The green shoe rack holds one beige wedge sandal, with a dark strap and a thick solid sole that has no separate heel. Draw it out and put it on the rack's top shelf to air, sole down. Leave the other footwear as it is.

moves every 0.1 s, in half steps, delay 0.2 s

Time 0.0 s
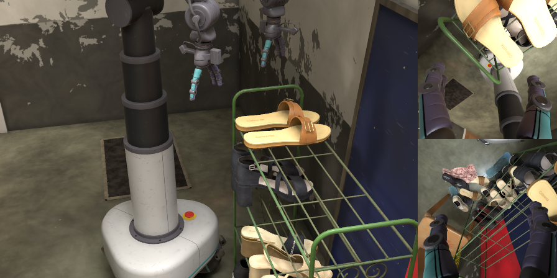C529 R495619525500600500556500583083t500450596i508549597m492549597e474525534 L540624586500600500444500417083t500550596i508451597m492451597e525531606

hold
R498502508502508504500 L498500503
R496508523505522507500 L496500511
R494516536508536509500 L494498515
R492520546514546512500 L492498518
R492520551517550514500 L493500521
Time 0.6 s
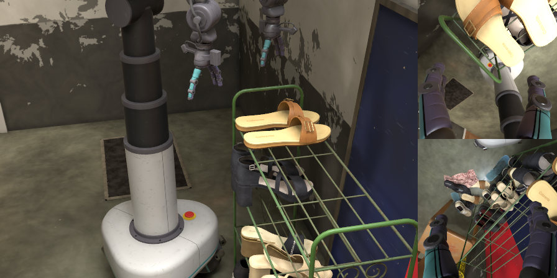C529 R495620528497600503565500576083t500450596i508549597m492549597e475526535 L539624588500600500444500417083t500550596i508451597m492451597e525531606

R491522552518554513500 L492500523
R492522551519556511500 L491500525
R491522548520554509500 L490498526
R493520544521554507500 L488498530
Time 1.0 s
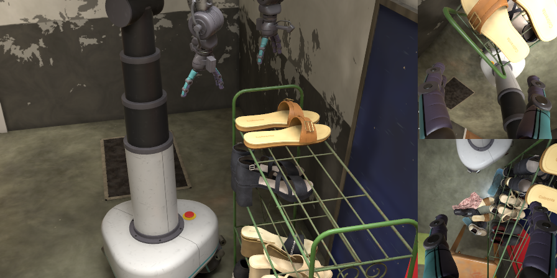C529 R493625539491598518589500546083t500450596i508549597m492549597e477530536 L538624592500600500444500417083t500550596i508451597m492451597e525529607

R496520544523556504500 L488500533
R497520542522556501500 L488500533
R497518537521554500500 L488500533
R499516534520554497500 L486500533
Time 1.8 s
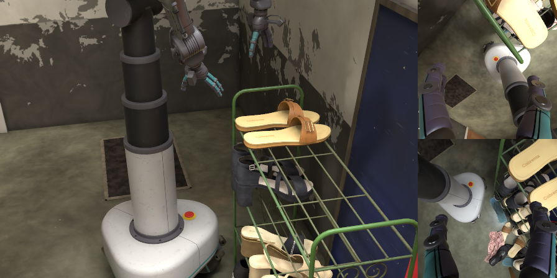C529 R492633557517587547594500465083t500450596i508549597m492549597e469544521 L533624606500600500444500417083t500550596i508451597m492451597e526526611

R508516518519554488500 L488500530
R508516514518554485500 L490500529
R509518508515554481500 L490498526
R511518504515554478500 L491498525
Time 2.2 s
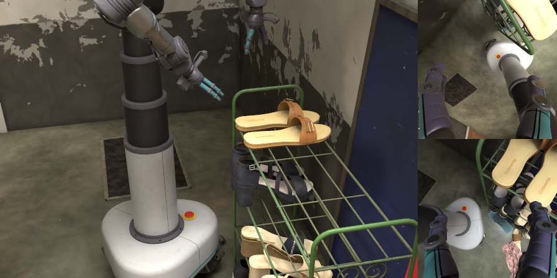C529 R494637562544577546572500431083t500450596i508549597m492549597e453562511 L530624613500600500444500417083t500550596i508451597m492451597e527525612

R512518502514554476500 L492500523
R513518501512554475500 L493500521
R515520497509552473500 L494500519
R515520494507548472500 L494500515
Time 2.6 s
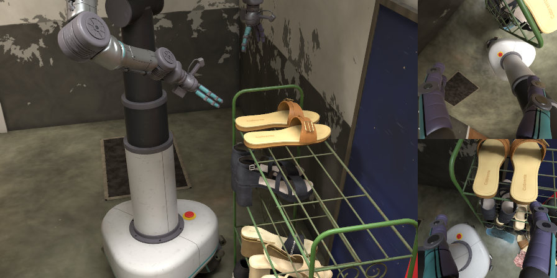C529 R497641562571564530539500408083t500450596i508549597m492549597e433584515 L528624618500600500444500417083t500550596i508451597m492451597e527525614

R513518493506544473500e448560588 L495500513
R510514494503536479500 L496500511
R506510497500526484500 L497500510
R504506498499516490500 L497500505
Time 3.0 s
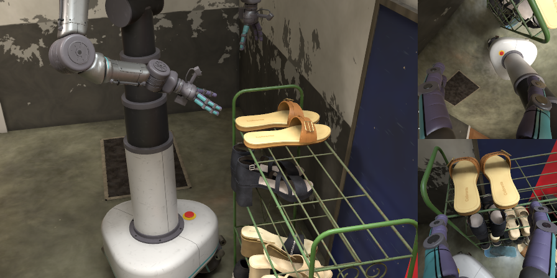C529 R500645560588548505505501400083t500450596i508549597m492549597e420599531 L527624621500600500444500417083t500550596i508451597m492451597e528526615

hold
hold
R502498501
hold
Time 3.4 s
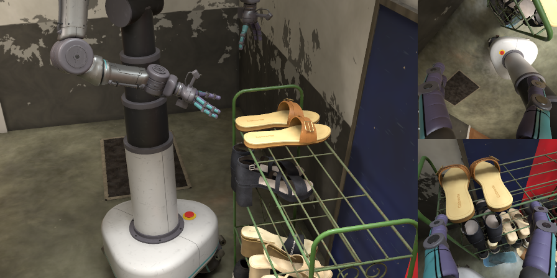C529 R501646559590542496496500400083t500450596i508549597m492549597e417603539 L526624622500600500444500417083t500550596i508451597m492451597e528526615

hold
R500504500 L500502500
R500510500e499510502 L500508500e498510496
R499516502e497520501 L500516500e498518496
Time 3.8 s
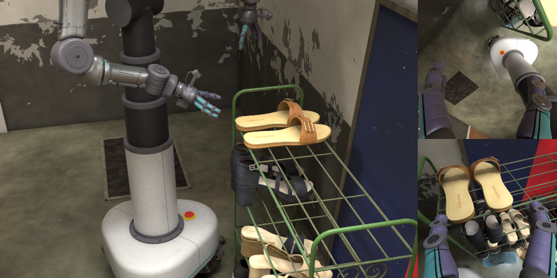C529 R501646560591542496496500400083t500450596i508549597m492549597e418603539 L526624622500600500444500417083t500550596i508451597m492451597e528526615

R500522500e498526499 L500524500e498524499
R500528500e501530498 L500528500e500530500
R500536500e501536498 L500534500e500536500
R500542500e500540500 L499542502e500542500
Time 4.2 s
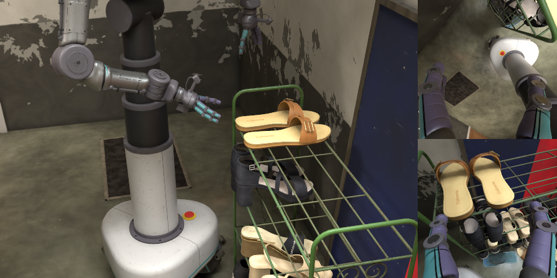C529 R501650560591542496496500400083t500450596i508549597m492549597e417606540 L527628622500600500444500417083t500550596i508451597m492451597e528529614

R500546500e500544504 L499548502e503548499
R500552500e501544507 L500552500e504552498
R500550500e502542505 L500548500e502548497
R500542500e500540500 L500542500e501542498
